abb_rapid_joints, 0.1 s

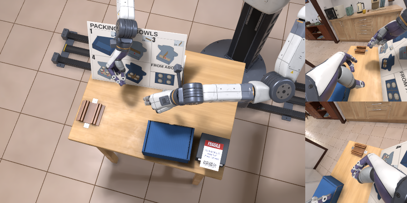R joints 69 50 -86 92 50 -42 130, 667 -188 188, 33 74 -59, 61 -64 -47, 0, tips 15 42 124, 24 51 125, 6 52 125, -10 41 61, -21 40 55. L joints 51 15 -49 78 58 -60 20, 627 -38 194, -17 -38 -91, -88 48 -3, 51, tips 15 -7 126, 20 -91 127, 5 -55 109, -10 -40 66, -21 -39 59. Torso joints 795. Base. Camera 943 316 1478, -21 -26 -94, -66 75 -5
T_ROB_R: MoveAbsJ [68.7,49.7,-86.2,92.4,50.4,-42.3,130.5], vmax, fine, tool0;
T_ROB_R: g_MoveTo 0.0;
T_ROB_R: Set_thumb [14.8,42.1,124.0];
T_ROB_R: Set_index [23.6,50.7,125.5];
T_ROB_R: Set_middle [6.0,51.9,124.9];
T_ROB_R: Set_ring [-9.7,40.9,60.9];
T_ROB_R: Set_little [-21.2,39.7,55.4];
T_ROB_L: MoveAbsJ [51.0,15.4,-49.2,77.7,57.6,-60.2,20.1], vmax, fine, tool0;
T_ROB_L: g_MoveTo 50.9;
T_ROB_L: Set_thumb [14.8,-7.2,126.0];
T_ROB_L: Set_index [20.4,-91.4,127.3];
T_ROB_L: Set_middle [5.2,-54.7,108.7];
T_ROB_L: Set_ring [-9.9,-40.3,66.3];
T_ROB_L: Set_little [-20.8,-39.3,59.4];
Set_torso [795.2];
Set_base [0.0,0.0,0.0];

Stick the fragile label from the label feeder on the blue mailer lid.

T_ROB_R: MoveAbsJ [68.6,49.7,-86.1,92.5,50.4,-42.4,130.5], vmax, fine, tool0;
T_ROB_R: g_MoveTo 0.3;
T_ROB_R: Set_thumb [15.2,45.6,122.8];
T_ROB_R: Set_index [23.0,48.5,124.7];
T_ROB_R: Set_middle [5.9,50.9,124.5];
T_ROB_R: Set_ring [-9.8,40.9,61.3];
T_ROB_R: Set_little [-20.5,39.1,56.1];
T_ROB_L: g_MoveTo 68.0;
T_ROB_L: Set_thumb [15.9,8.8,124.0];
T_ROB_L: Set_index [15.3,-105.7,124.0];
T_ROB_L: Set_middle [6.2,-43.7,75.7];
T_ROB_L: Set_ring [-10.0,-40.4,66.5];
T_ROB_L: Set_little [-21.1,-39.5,59.5];
